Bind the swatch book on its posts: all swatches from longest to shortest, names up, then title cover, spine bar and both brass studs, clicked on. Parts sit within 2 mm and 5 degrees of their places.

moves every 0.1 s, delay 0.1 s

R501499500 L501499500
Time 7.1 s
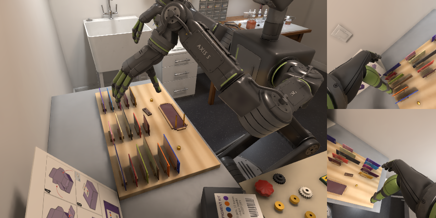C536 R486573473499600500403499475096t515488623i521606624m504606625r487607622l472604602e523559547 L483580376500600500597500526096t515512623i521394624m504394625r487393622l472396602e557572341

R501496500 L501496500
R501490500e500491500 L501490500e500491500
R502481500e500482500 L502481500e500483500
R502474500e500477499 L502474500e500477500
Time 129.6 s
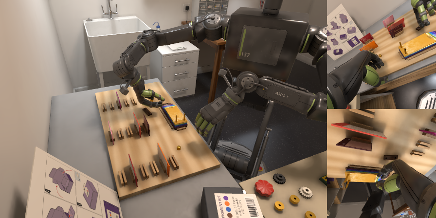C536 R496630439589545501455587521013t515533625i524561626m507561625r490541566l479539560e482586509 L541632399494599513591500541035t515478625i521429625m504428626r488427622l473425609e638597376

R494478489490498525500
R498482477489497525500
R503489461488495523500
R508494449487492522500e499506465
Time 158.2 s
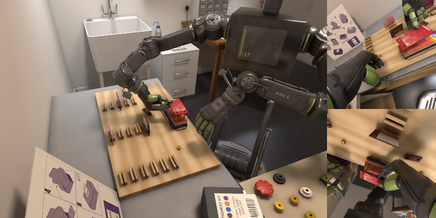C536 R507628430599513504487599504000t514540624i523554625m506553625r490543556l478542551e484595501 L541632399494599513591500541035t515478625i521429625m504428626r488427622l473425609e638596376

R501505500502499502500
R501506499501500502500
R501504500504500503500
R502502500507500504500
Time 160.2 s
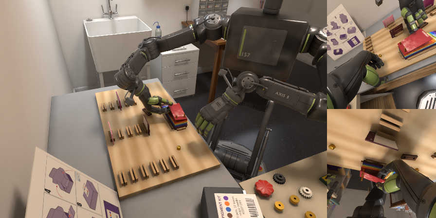C536 R507631429597521508478596518013t515533624i523561625m506561626r490541562l478540556e484594496 L541632399494599513591500541035t515478625i521429625m504428626r488427622l473425609e638597376

R501499501r500500502
R500499502l501500502
R498499505r500500502
R494499509499500502500r500500502l500500502
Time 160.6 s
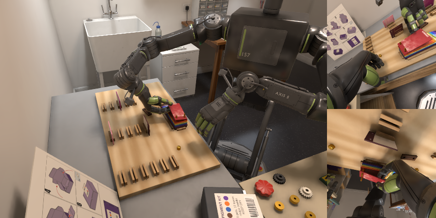C536 R506631430597521508478596518013t515533624i523561625m506561626r490541564l479540558e484593497 L541632399494599513591500541035t515478625i521429625m504428626r488427622l473425609e638597376

R490498513498500504500
R486496515497500508500l500500501
R484492514496500512500r500499501
R484486509494500517500
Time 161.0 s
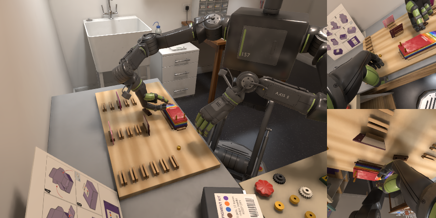C536 R500630436595532506467593514013t515533624i523561625m506561626r490541565l478540559e482589504 L541632399494599513591500541035t515478625i521429625m504428626r488427622l473425609e638597376

R486481504492500521500
R487478502490499524500
R486478504489499526500
R478484511489498525500
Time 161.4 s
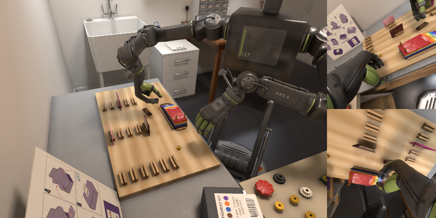C536 R492623437578563500437578502013t515533624i523561625m506561626r490540566l478540559e482581513 L541632399494599513591500541035t515478625i521429625m504428626r488427622l473425609e638597376

R469491518488496524500
R461496524487494524500
R458500528487494524500
R456502529487494523500
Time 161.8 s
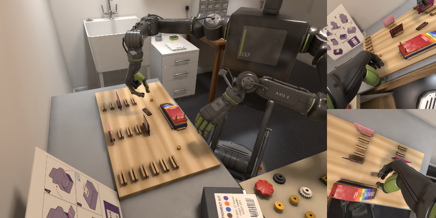C536 R475622446551585491415550484013t515533624i523561625m506561626r490540566l478540559e486571531 L541632399494599513591500541035t515478625i521429625m504428626r488427622l473425609e638597376

R456502529487493523500
R457503529487494523500
R459505528487495522500
R465509524489495519500
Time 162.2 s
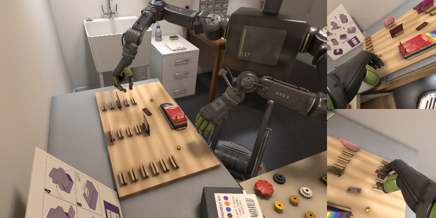C536 R455625458522595477406515469013t515533624i523561625m506561626r490540566l478540559e495556546 L541632399494599513591500541035t515478625i521429625m504428626r488427622l473425609e638597376

R471513519491496515500
R481513513494498510500
R490509508497500505500
R497504504498500502500
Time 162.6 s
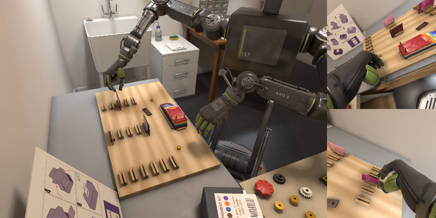C536 R445630463509595469407497465013t515533624i523561625m506561626r490540566l478540559e497553548 L541632399494599513591500541035t515478625i521429625m504428626r488427622l473425609e638597376

R500500501499500501500
hold
R501499500
R501500500
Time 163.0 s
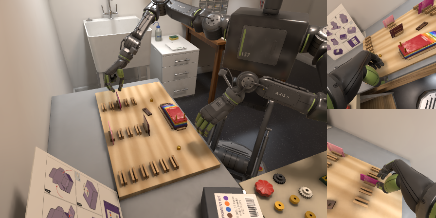C536 R444630463508595469407496464013t515533624i523561625m506561626r490540566l478540559e498553549 L541632399494599513591500541035t515478625i521429625m504428626r488427622l473425609e638597376

R501505500
R501509500
R501511500
R501510500
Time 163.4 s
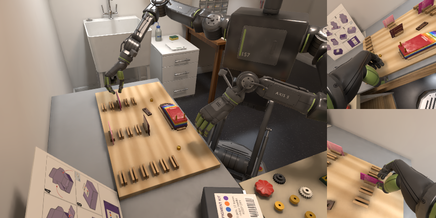C536 R444634463508595469407496465013t515533624i523561625m506561626r490540566l478540559e496555548 L541632399494599513591500541035t515478625i521429625m504428626r488427622l473425609e638597376

R502506500
hold
hold
hold
hold
